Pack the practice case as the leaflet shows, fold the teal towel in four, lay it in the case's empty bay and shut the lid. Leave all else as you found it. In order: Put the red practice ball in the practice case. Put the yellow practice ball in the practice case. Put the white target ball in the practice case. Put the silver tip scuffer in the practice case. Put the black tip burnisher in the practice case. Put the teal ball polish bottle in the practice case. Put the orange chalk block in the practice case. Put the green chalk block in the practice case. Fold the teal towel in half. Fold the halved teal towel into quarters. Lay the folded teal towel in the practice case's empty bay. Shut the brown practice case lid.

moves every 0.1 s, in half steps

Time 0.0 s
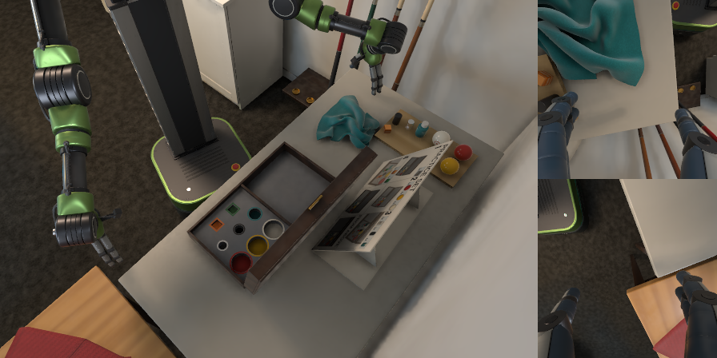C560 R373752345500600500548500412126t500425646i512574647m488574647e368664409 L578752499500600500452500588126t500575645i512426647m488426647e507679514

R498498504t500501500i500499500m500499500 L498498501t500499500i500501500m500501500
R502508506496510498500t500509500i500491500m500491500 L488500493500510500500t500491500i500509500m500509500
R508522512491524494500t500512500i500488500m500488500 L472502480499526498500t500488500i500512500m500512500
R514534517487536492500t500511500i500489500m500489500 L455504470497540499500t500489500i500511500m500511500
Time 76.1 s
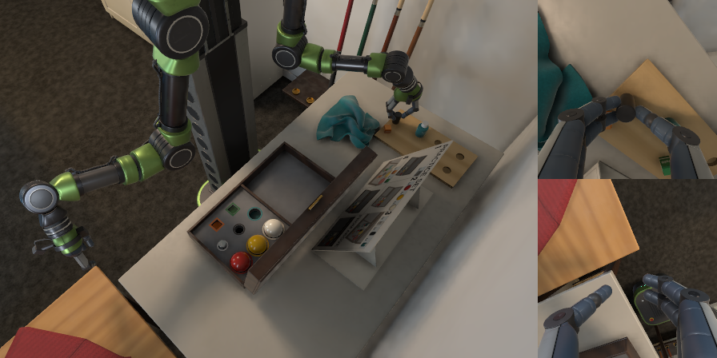C560 R364748333500600500454500589042t500470645i512529646m488529646e423713398 L607765466500600500600500492018t500518645i512483646m488483646e509716498

L508400469501510496500
L511384447502516493500
L510382425504520491500
L507382411503522489500
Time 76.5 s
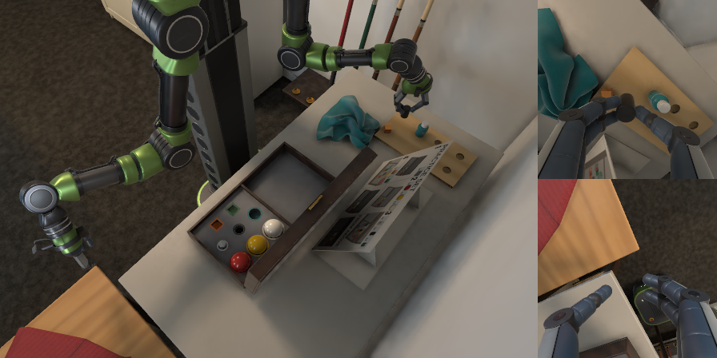C560 R364748333500600500454500589042t500470645i512529646m488529646e423713398 L609747457504600501598496483017t500518645i512483646m488483646e514717496

L498388403503524489500
L490390397501524489500
L482394395499524490500
L473398393497524490500
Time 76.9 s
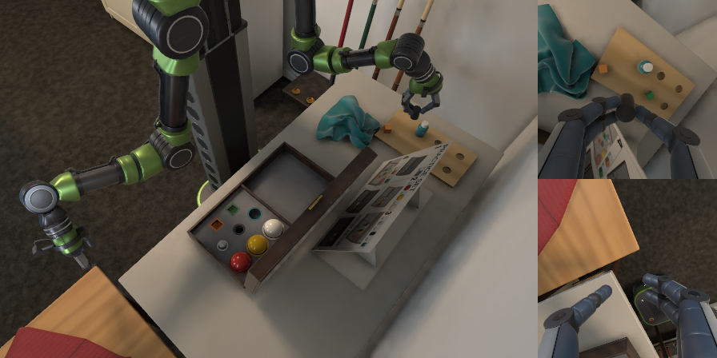C560 R364748333500600500454500589042t500470645i512529646m488529646e423713398 L608729441511599501595490470017t500518645i512483646m488483646e522717491

L463402396497524490500
L455404396496522493500
L445408397494520493500
L437410399493518496500
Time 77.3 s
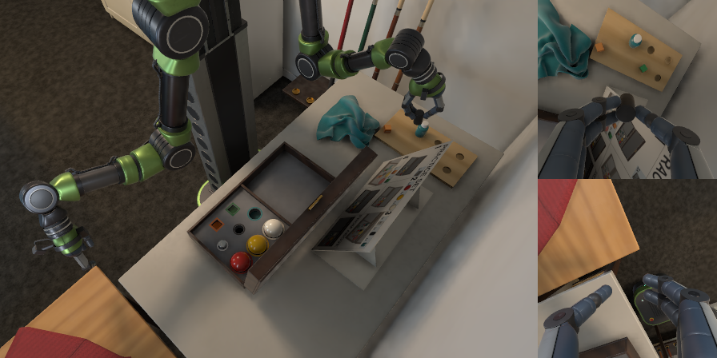C560 R364748333500600500454500589042t500470645i512529646m488529646e423713398 L600714423516599498590485459017t500518645i512483646m488483646e529715483

L428414402493516498500
L420418406492514500500
L411424408492510502500
L408434415491508505500
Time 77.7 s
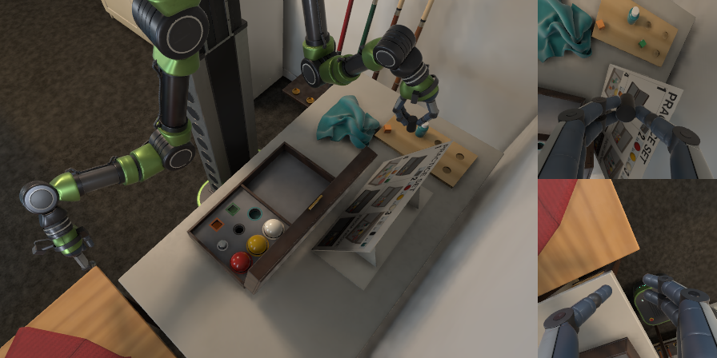C560 R364748333500600500454500589042t500470645i512529646m488529646e423713398 L588701407516598493587482453017t500518645i512483646m488483646e532713472

L432452440
L461474469
hold
hold
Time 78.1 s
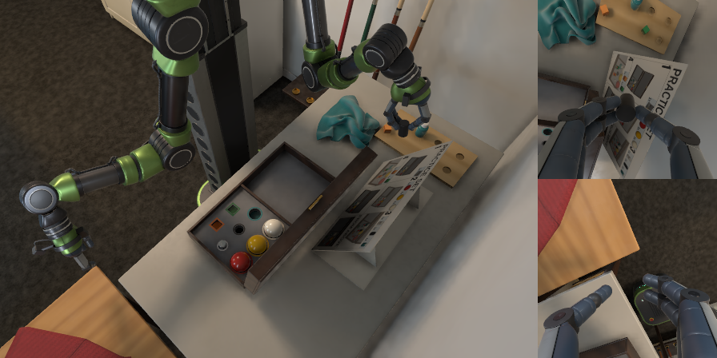C560 R364748333500600500454500589042t500470645i512529646m488529646e423713398 L581697401515598490586482452017t500518645i512483646m488483646e532711465

hold
hold
L464484475497500505500
L428470447496500507500
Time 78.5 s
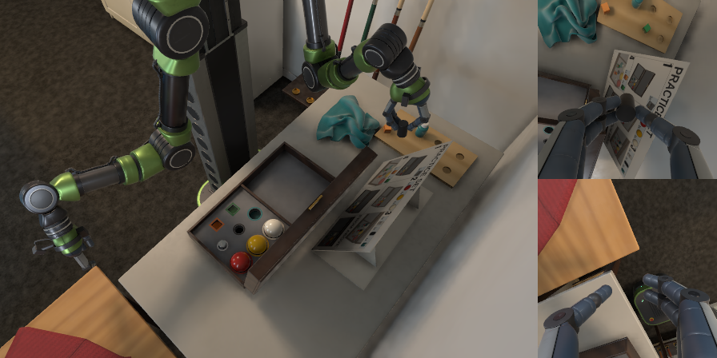C560 R364748333500600500454500589042t500470645i512529646m488529646e423713398 L578696400513599490586483453017t500518645i512483646m488483646e532711465

L397462427496502509500
L383464420501504510500
L377472422508508508500
L373478423514514505500
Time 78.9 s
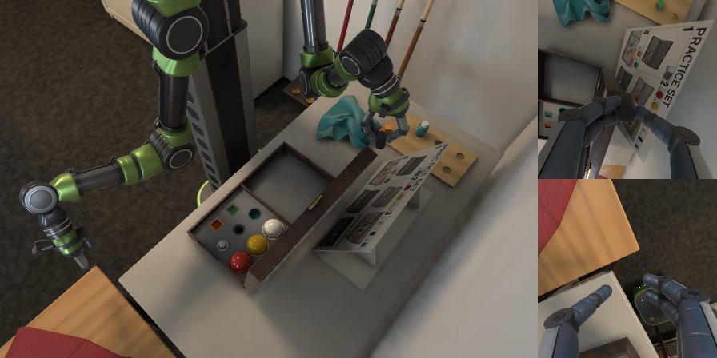C560 R364748333500600500454500589042t500470645i512529646m488529646e423713398 L560691386509599491586488450017t500518645i512483646m488483646e529707453

L372486425520522499500
L368492428526530495500
L367502431529534494500
L364512434529532494500
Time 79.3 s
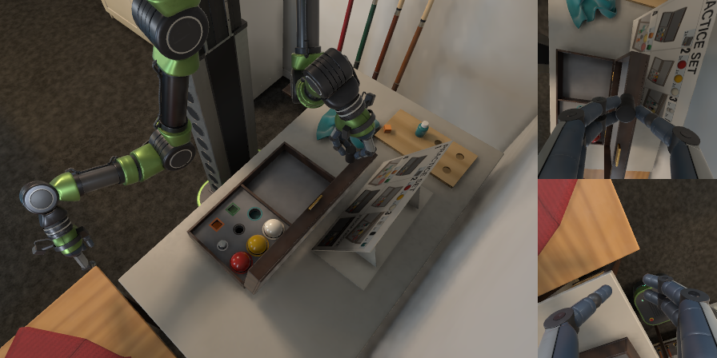C560 R364748333500600500454500589042t500470645i512529646m488529646e423713398 L539690374511599504577494436017t500518645i512483646m488483646e520701442

L363524440526526495500
L365534446520518499500
L367546453515508502500
L369556459512500505500
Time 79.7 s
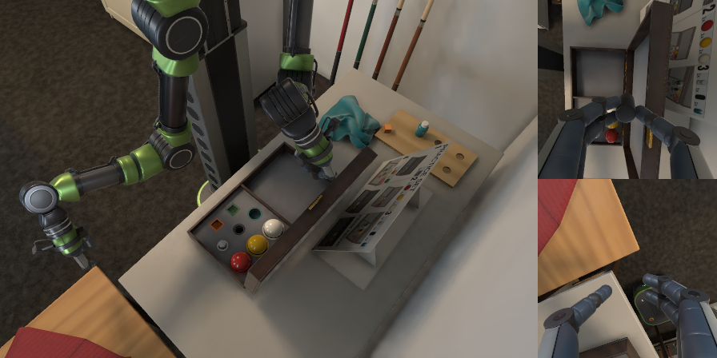C560 R364748333500600500454500589042t500470645i512529646m488529646e423713398 L517696365513598515570502429017t500517645i512483646m488483646e510696436

L373568466506490507500
L376576472502482508500
L380584479498474509500
L384590484496468509500
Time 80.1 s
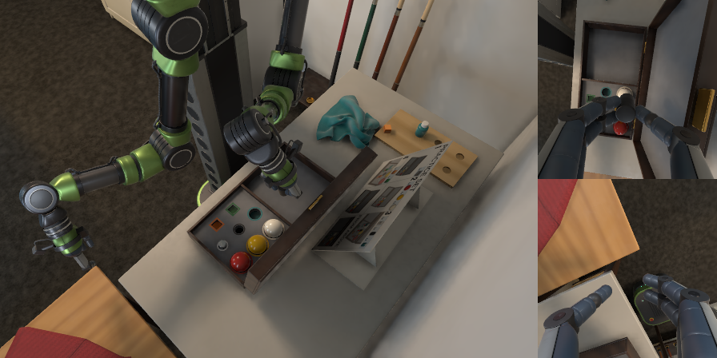C560 R364748333500600500454500589042t500470645i512529646m488529646e423713398 L497709360508598518577506436017t500517645i512483646m488483646e501694435

L389596489492464508500
L392602492489460507500
L400608498487454506500
L405614501486450504500
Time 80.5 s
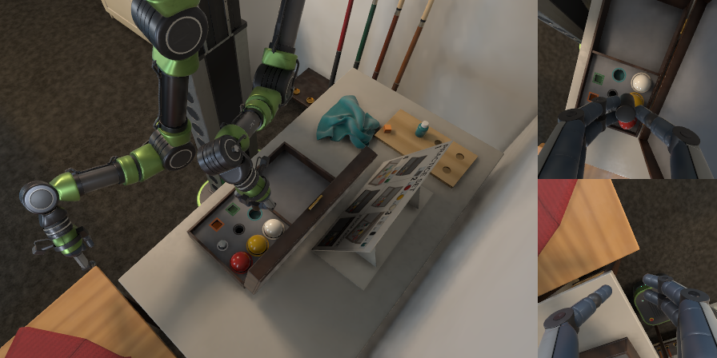C560 R364748333500600500454500589042t500470645i512529646m488529646e424713398 L480726359500599514589506455017t500517645i512483646m488483646e495693436

L415620507484448500500
L424624510481448499500
L440620514481452497500
L454612515482458496500
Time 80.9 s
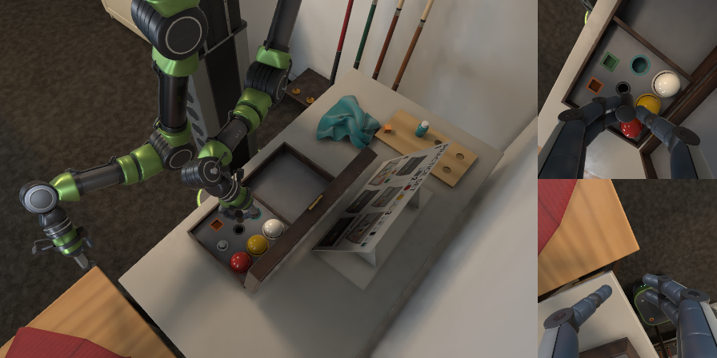C560 R364748333500600500454500589042t500470645i512529646m488529646e424713398 L468745359499600505598502481017t500517645i512483646m488483646e490692438

L472600512487470497500
L486588508491482498500
L495560505
hold
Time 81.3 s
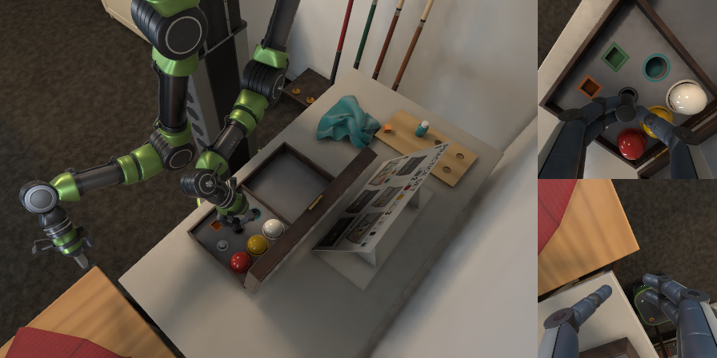C560 R364748333500600500454500589042t500470645i512529646m488529646e424713398 L465759360500600500600500492017t500517645i512483646m488483646e488692438

hold
hold
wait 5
L501496502
hold
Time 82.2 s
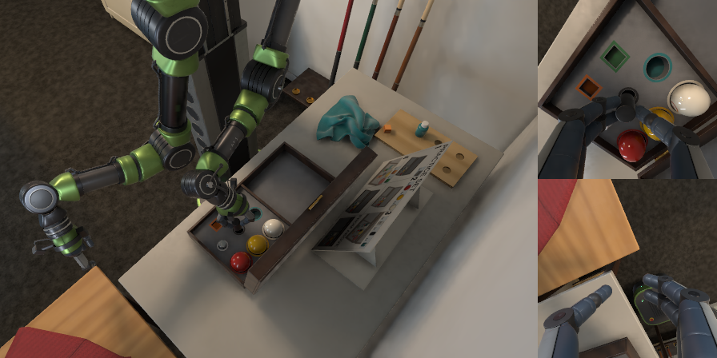C560 R364748333500600500454500589042t500470645i512529646m488529646e424713398 L465759360500600500600500492017t500517645i512483646m488483646e488692438

hold
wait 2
L503504503
L505508503498500501500
L507512504
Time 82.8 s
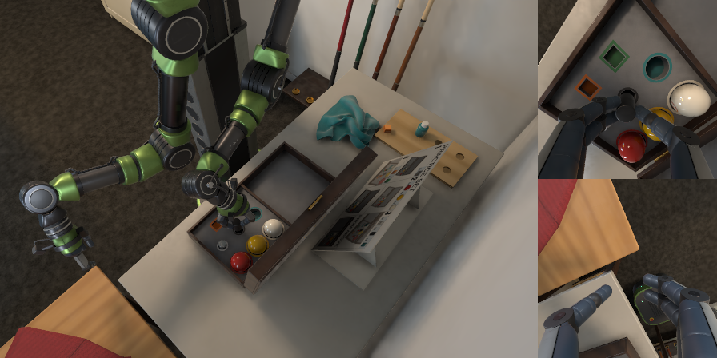C560 R364748333500600500454500589042t500470645i512529646m488529646e424713398 L466760360500600500600500492017t500517645i512483646m488483646e488692438

L507512502
L505512503499500502500
L503510503
L501508504
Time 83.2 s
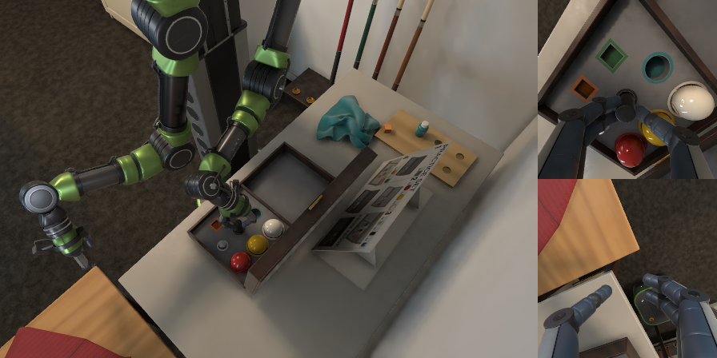C560 R364748333500600500454500589042t500470645i512529646m488529646e424713398 L466762360499600499600501492017t500517645i512483646m488483646e489692438

L501508502
L501514502
L501520502
L501526504
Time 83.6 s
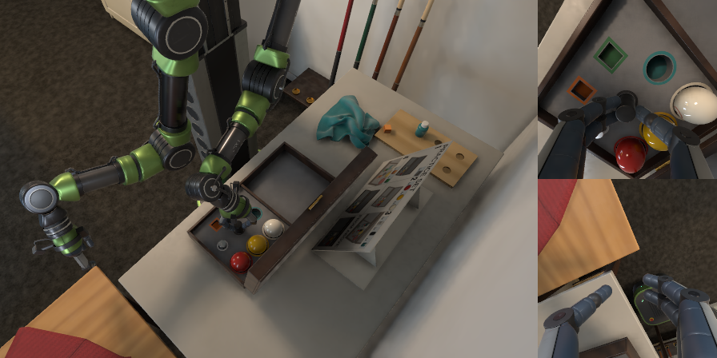C560 R364748333500600500454500589042t500470645i512529646m488529646e424713398 L466765360499600499600501492017t500517645i512483646m488483646e489692438

L501528504
L501520502
hold
hold
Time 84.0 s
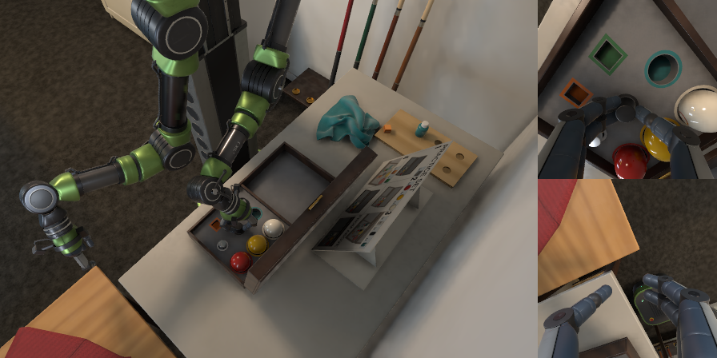C560 R364748333500600500454500589042t500470645i512529646m488529646e424713398 L466768360499600499600501492017t500517645i512483646m488483646e488691437

Lt500494499i500507498
hold
hold
Lt500496499i500503499m500503499
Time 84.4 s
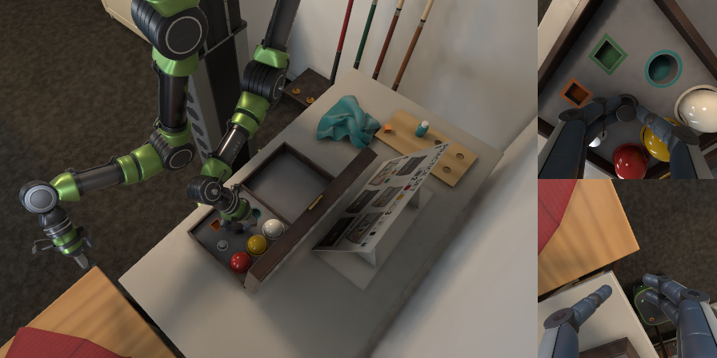C560 R364748333500600500454500589042t500470645i512529646m488529646e424713398 L466768360499600499600501492018t500518646i512483646m488483646e488691437

Lt500500499i500499500m500499500
Lt500501499i500498500m500498500
Lt500502499i500497500m500497500
Lt500504500i500496500m500496500
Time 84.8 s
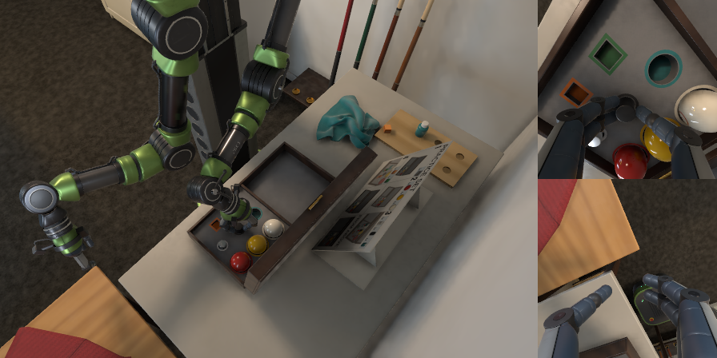C560 R364748333500600500454500589042t500470645i512529646m488529646e424713398 L466768360499600499600501492022t500520645i512481647m488481647e488691437

Lt500508500i500492500m500492500
Lt500512501i500488500m500488500
hold
hold
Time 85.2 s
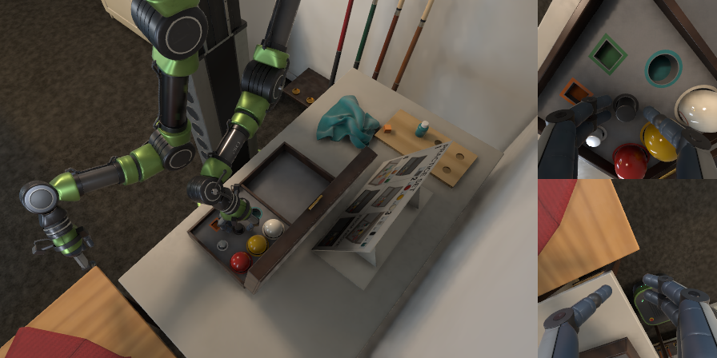C560 R364748333500600500454500589042t500470645i512529646m488529646e424713398 L466768360499600499600501492044t500531646i512470647m488470647e488691437

Lt500503500
hold
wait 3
L501482504
L501452504
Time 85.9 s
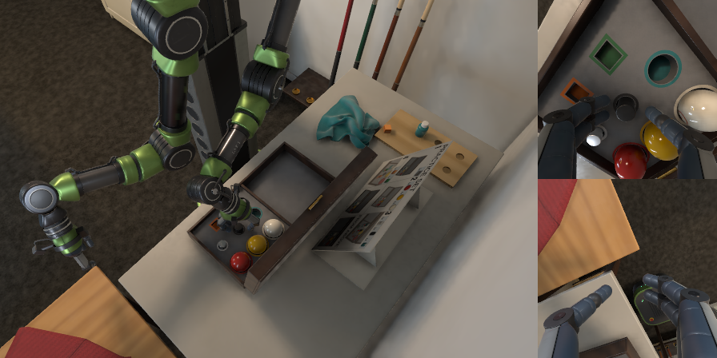C560 R364748333500600500454500589042t500470645i512529646m488529646e424713398 L466767360499600499600501492048t500533646i512468647m488468647e488691437

L511422509
L532402525
L560412546
L586438566
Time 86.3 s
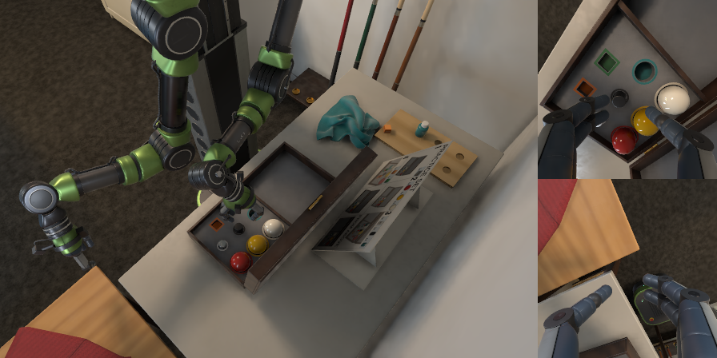C560 R364748333500600500454500589042t500470645i512529646m488529646e424713398 L472753364498600498600502491048t500533646i512468647m488468647e492697443

L606466579
L617484586
L621492587
L622494589501500498500
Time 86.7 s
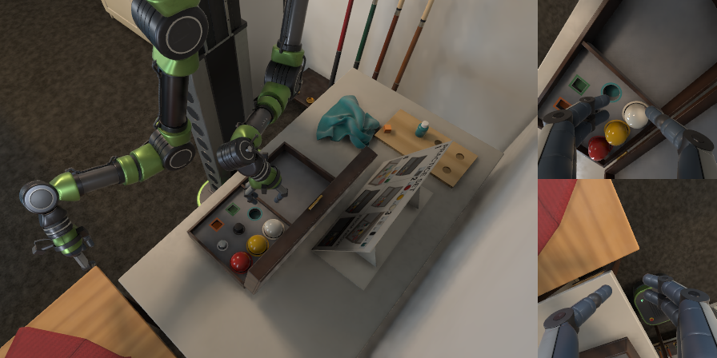C560 R364748333500600500454500589042t500470645i512529646m488529646e423713398 L490750377498600498600502491048t500533646i512468647m488468647e503708457

L619494588
L619494588
L619494588
L619494588
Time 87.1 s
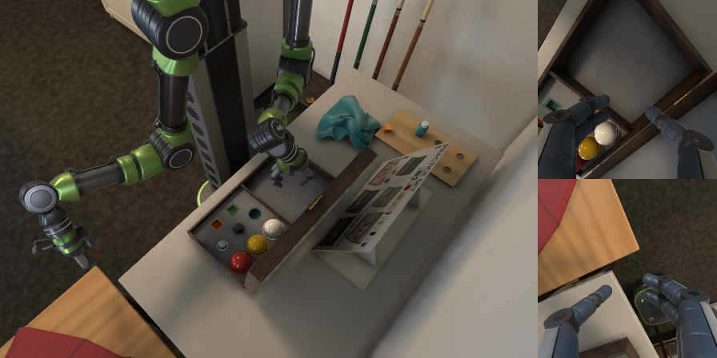C560 R364748333500600500454500589042t500470645i512529646m488529646e423713398 L509749391498600499600501491048t500533646i512468647m488468647e512714472

L619494588
L619494588
L621494585
L622496583
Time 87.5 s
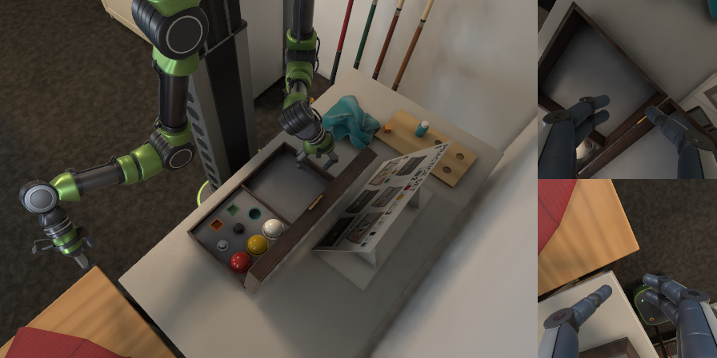C560 R364748333500600500454500589042t500470645i512529646m488529646e423713398 L529748404498600499600502491048t500533646i512468647m488468647e517716487

L622496581501498498500
L623496578
L625496578
L626496575
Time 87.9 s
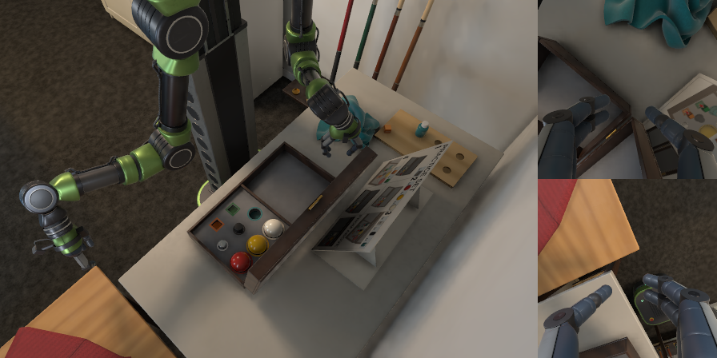C560 R364748333500600500454500589042t500470645i512529646m488529646e423713398 L548748416498600499600501492048t500533646i512468647m488468647e517717498

L630498572
L629498570
L632498567
L632498566
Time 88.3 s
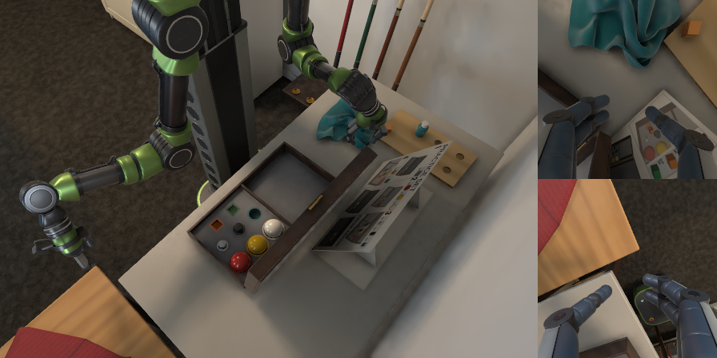C560 R364748333500600500454500589042t500470645i512529646m488529646e423713398 L569747427498600499600501492048t500533646i512468647m488468647e514716502

L633500563
L635500563
L635500563
L637498560
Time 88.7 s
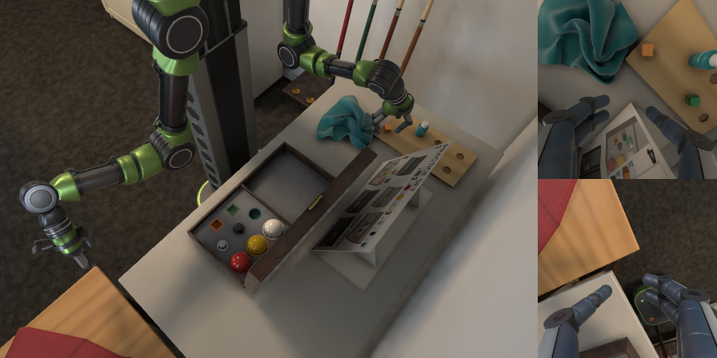C560 R364748333500600500454500589042t500470645i512529646m488529646e423713398 L590747437499600499600501492048t500533646i512468647m488468647e514717498

L637500560
L637500560501500496500
L635500561
L635500561
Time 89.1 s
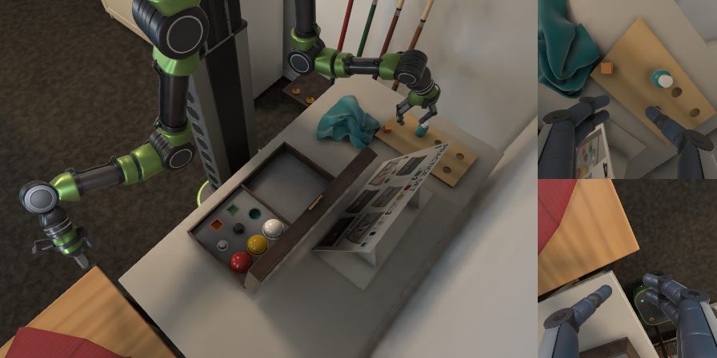C560 R364748333500600500454500589042t500470645i512529646m488529646e423713398 L612747447499600500600501492048t500533646i512468647m488468647e522717491

L618510553
L590528542
L555534526
L526526513
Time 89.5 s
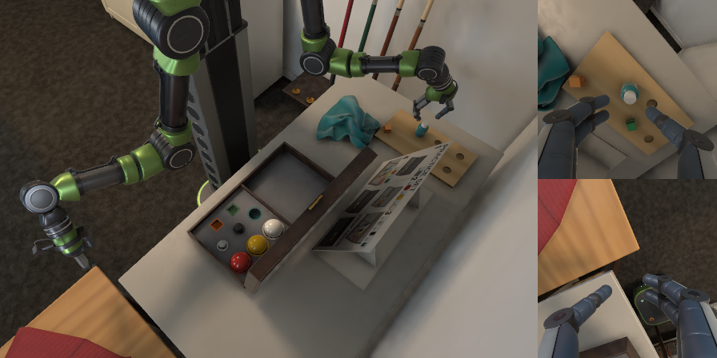C560 R365747333500600500454500589042t500470645i512529646m488529646e423713398 L626751453500600500600500492048t500533646i512468647m488468647e532715488

hold
hold
hold
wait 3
L499500502
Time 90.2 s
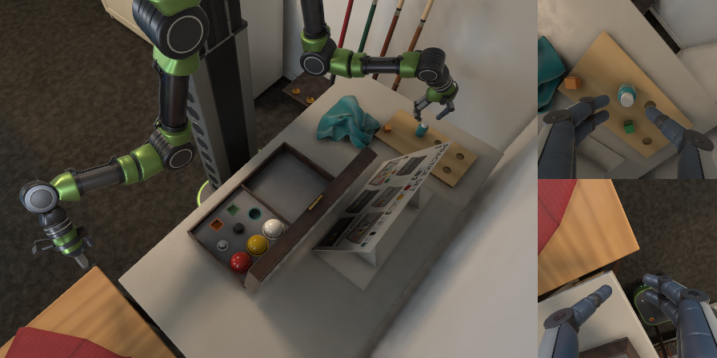C560 R364748333500600500454500589042t500470645i512529646m488529646e423713398 L627752453500600500600500492048t500533646i512468647m488468647e532715488

hold
hold
L498520501
L500540500
L500556500501500502500
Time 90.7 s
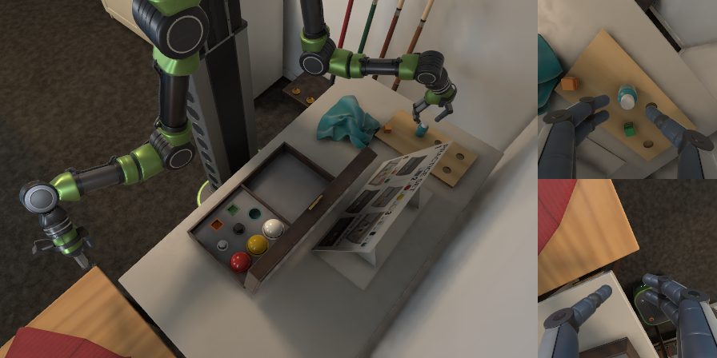C560 R364748333500600500454500589042t500470645i512529646m488529646e423713398 L627756453500600500600500492048t500533646i512468647m488468647e531716488

L501560502
L499558502
L499552502
L499536502
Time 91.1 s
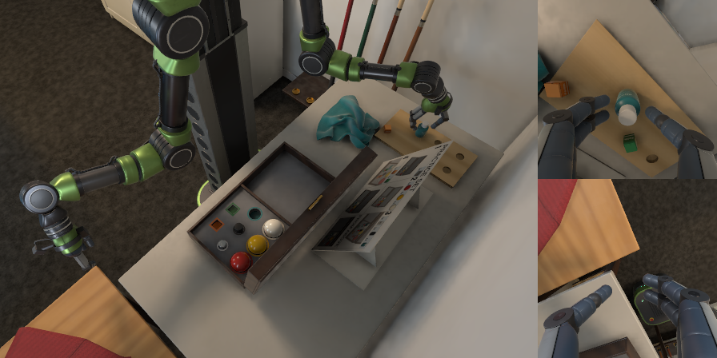C560 R364748333500600500454500589042t500470645i512529646m488529646e423713398 L627765453499600500600501492048t500533646i512468647m488468647e531716489

hold
hold
L499502502
hold
hold
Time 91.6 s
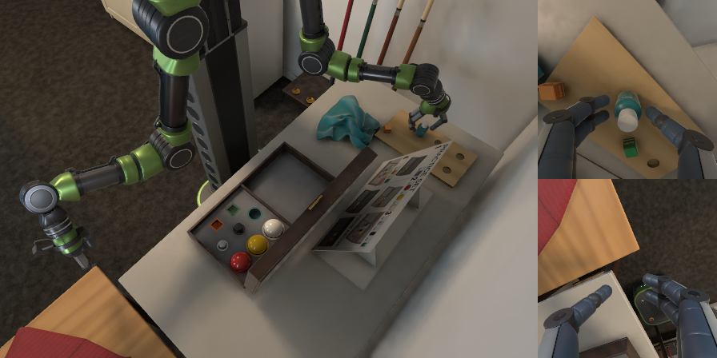C560 R364748333500600500454500589042t500470645i512529646m488529646e423713398 L627767453500600500600500492048t500533646i512468647m488468647e530716489

Lt500492500i500508500m500508500
Lt500488500i500512500m500512500
Lt500488500i500512500m500512500
Lt500496499i500503499m500503499
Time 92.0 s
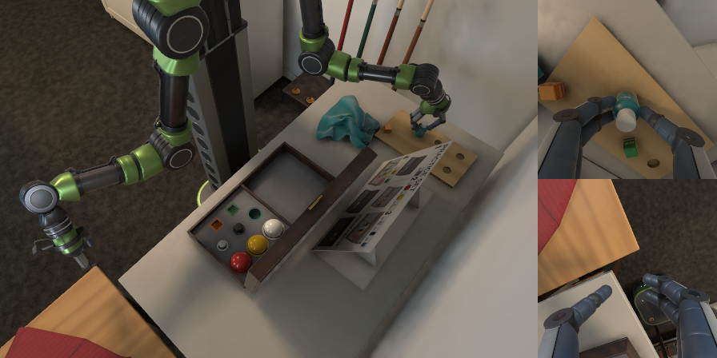C560 R364748333500600500454500589042t500470645i512529646m488529646e423713398 L627767453500600500600500492029t500524646i512478647m488477647e530716489

Lt500493497i500505498m500505498
Lt500488495i500508497m500509497
Lt500488496i500509497m500510497
Li500510497
